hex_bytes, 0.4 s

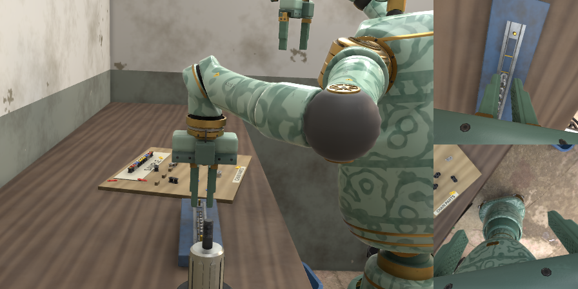R 212 33 1343, 0 100 0, 59 0 81, 110. L -13 297 811, -1 100 1, 100 1 4, 16. Camera 1205, 1 23 97, 100 -5 0

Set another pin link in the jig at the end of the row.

8007FF800800800800000BF084A7D68047FF8F7DA7
